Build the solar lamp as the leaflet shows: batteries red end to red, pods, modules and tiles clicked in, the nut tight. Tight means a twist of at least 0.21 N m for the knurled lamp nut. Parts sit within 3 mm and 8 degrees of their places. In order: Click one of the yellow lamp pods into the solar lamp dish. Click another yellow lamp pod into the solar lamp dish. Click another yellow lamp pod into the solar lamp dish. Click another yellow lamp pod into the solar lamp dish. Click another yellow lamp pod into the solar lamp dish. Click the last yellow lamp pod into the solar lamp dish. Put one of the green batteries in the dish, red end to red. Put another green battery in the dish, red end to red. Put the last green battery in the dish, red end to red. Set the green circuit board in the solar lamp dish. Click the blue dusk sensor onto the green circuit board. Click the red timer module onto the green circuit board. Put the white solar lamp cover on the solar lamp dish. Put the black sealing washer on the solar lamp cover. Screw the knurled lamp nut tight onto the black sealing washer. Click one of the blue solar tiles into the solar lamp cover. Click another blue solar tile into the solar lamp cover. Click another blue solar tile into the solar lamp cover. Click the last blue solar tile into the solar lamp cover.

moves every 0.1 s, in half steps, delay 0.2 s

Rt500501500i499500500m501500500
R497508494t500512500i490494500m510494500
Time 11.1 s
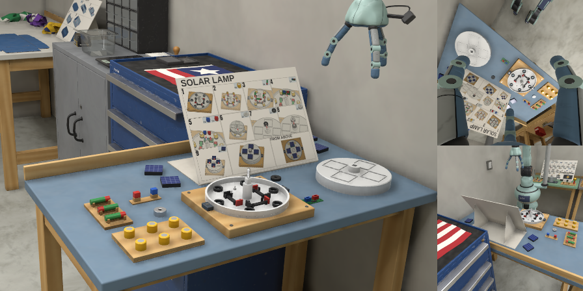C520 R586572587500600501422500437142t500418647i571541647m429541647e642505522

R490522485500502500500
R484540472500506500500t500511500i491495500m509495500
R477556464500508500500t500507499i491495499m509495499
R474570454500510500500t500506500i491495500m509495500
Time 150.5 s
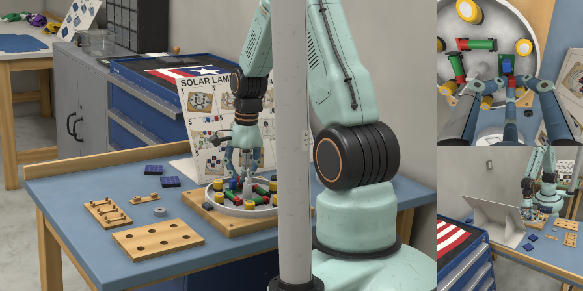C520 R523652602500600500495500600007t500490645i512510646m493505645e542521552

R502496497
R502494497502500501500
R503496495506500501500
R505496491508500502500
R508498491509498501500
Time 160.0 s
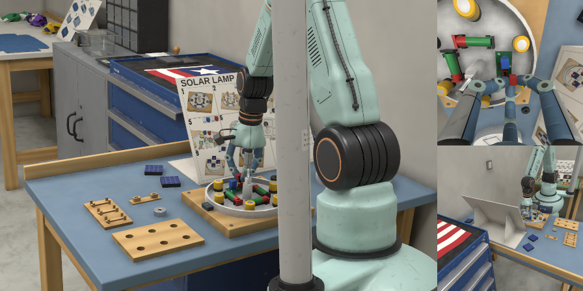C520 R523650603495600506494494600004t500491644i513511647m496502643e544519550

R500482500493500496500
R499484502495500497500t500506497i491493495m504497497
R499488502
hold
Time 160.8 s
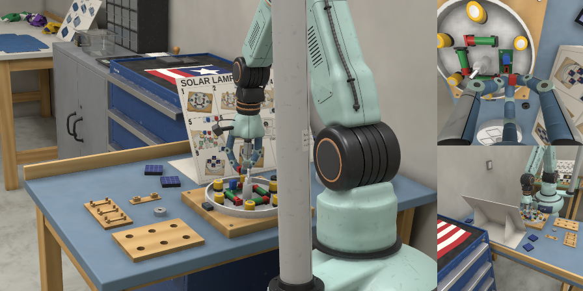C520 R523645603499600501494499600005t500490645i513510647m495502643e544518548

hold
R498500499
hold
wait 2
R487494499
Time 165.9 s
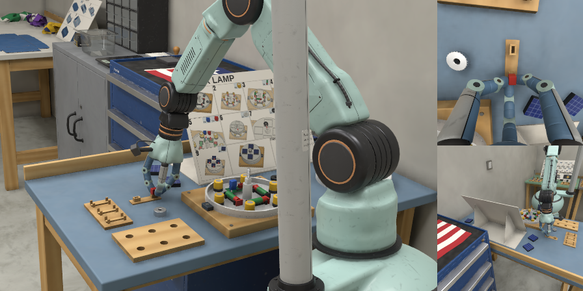C520 R469660598482598501492498600005t500490644i513510647m496500643e520535556

Rt499508496i493493496m504496497
R499500502t500503499i497497499m502498499
Rt500499500i501500500m499500500
Rt500497500i503501500m497502500
Rt500495500i504502500m496503500
Rt500489501i508504499m487508502
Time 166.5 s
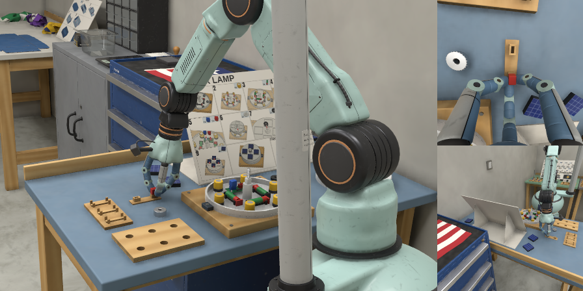C520 R469660599482598501492498600006t500489645i514510648m495501643e520535556

Rt500488501i506502499m487509503
Rt500492501i504501499
Rt500497501i501499500m494505502
hold
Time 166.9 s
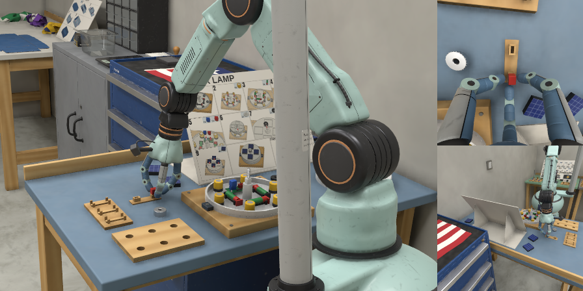C520 R469660599482598501492498600025t500479646i520513647m486507644e520535556

hold
hold
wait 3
R498498499499502495500
R497498498498506487500
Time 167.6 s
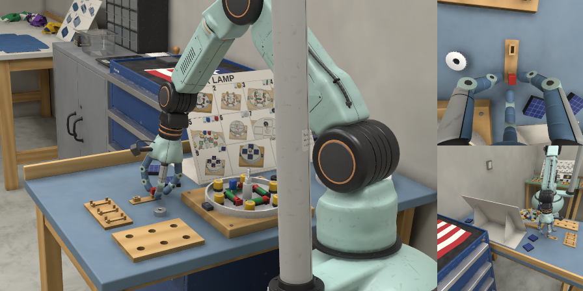C520 R469660599482598501492498600032t500476647i521512647m480511646e520535556

R492496498499510478500
R489494498501514470500
R489496498501516466500
R489498498501516466500
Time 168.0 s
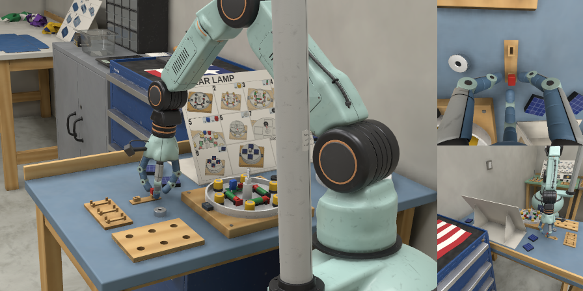C520 R468660598493600500497499600032t500476647i521512647m480512646e518537555

R489500498503514467500
R491500499505514471500
R492500498504510477500
R496500500502506485500
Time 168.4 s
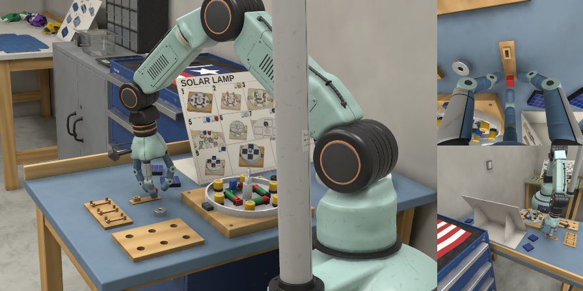C520 R467659598518598501509497600032t500476647i521512647m480512646e510544555

hold
R500500500
hold
hold
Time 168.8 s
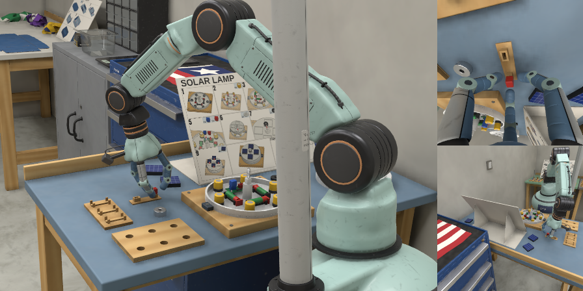C520 R466659598527596502513495599032t500476647i521512647m480512646e505549555

R502504501
R505504503
hold
hold
Rt500505500i495497500m504498500
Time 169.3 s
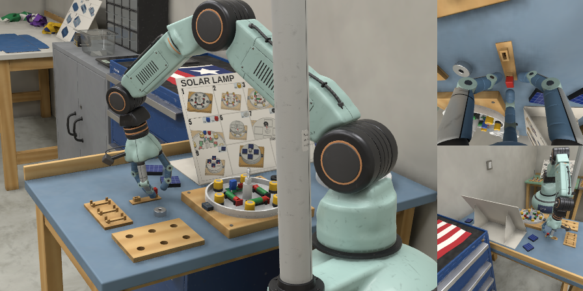C520 R466659598527596502512495599032t500476647i521512647m480512646e506549555

hold
Rt500505500m504498500
Rt500505500i495497500m504498500
Rt500505500i495497500m504498500
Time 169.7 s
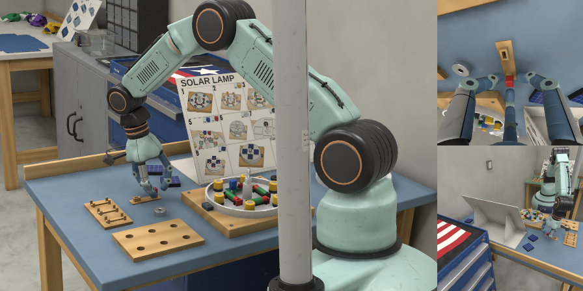C520 R467659598527596502512495599026t500479647i518511647m482510646e506549555

Rt500505500i495497500m504498500
Rt500500499i495497500m504497500
Rt500499500i499499500m504497500
Rm504497500
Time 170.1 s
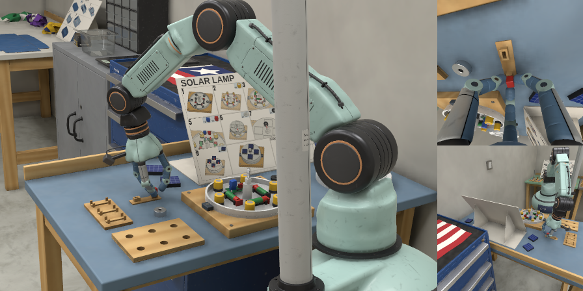C520 R467659598527596502512495599016t500484647i513508647m486508647e506549555

Ri500500499m505498500
R501502498m505498500
Rt500504499i495497498m503498498
R500500500t500506497i491495496m506497496
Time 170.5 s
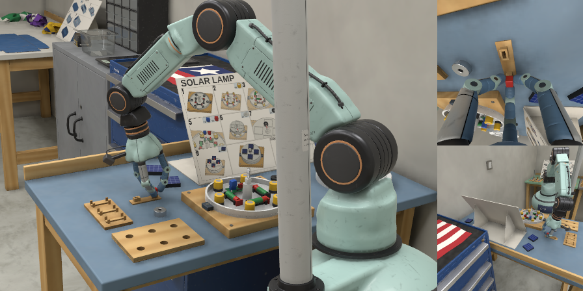C520 R467659598527596502512495599013t500482647i513507647m490506647e506549555

Rt500505498i493496497m504498497
Ri493496497m505497497
Rt500505498i492495496m506497497
Rt500506497m506497496
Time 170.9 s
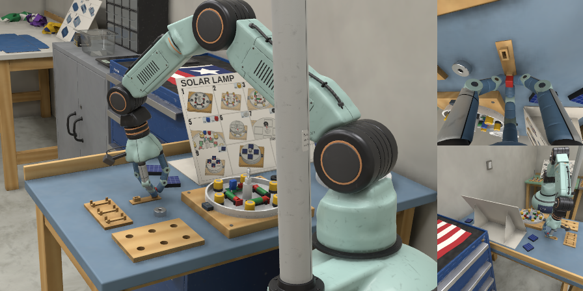C520 R467659598527596502512495599010t500484646i511507647m492505646e506549555

hold
hold
hold
hold
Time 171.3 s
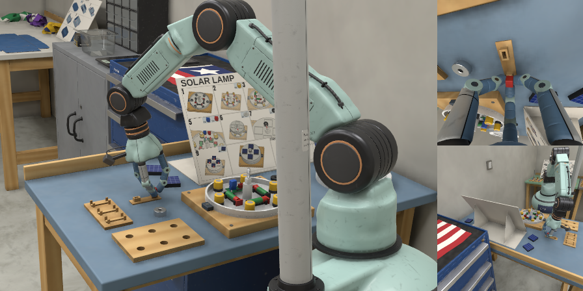C520 R467659598527596502512495599009t500485646i511507647m492505646e506549555

Rt500505498i491494495
hold
hold
hold
R503496499
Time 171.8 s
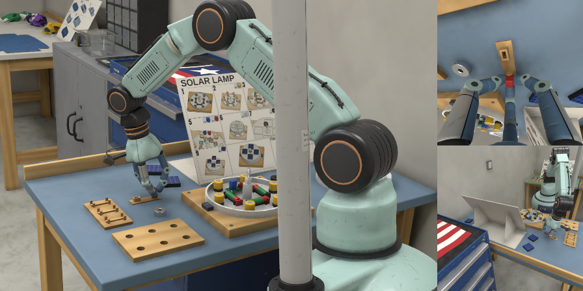C520 R467659598527596502512495599009t500485646i511507647m492505646e506549555

R500482500
R504468500m505498497
R529458503
R558456508499498502500
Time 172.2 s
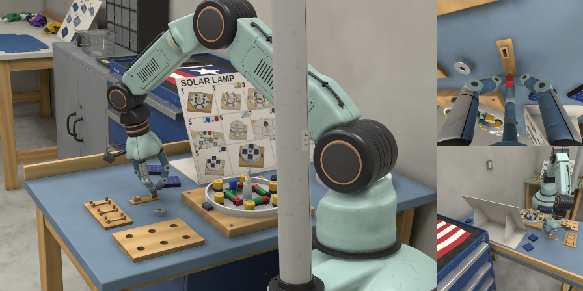C520 R467657598527596502512495599009t500485646i511507647m492504645e506548555

R583462513498494503500
R595466515497494505500
R602470515497494505500
R604472516497492505500m505498498
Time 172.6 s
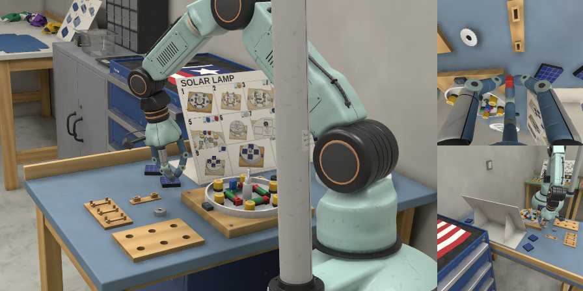C520 R481649600524597502510496599009t500485646i511507647m492505645e515538553

R604472516497492505500t500506497i491493495
R603474513497494505500i492494495
R599482508498494503500t500507497i491493494m506498497
R590494503499494502500t500505498i492493495m505498498
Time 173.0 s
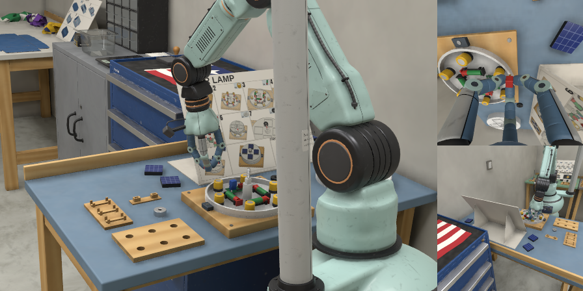C520 R503642604520598501505498600009t500485646i511507646m491505646e529526551

R569512491499496502500t500506497i491493494m506498497
R546526485499496502500
R525528484i492493496m505499498
R510522487
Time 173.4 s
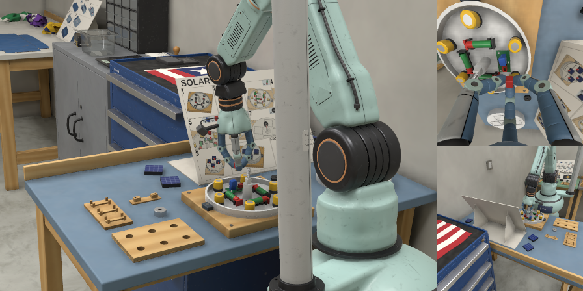C520 R521643603517599501501499600009t500485646i510507646m491505646e539520549

R502512492500500500500
hold
hold
hold
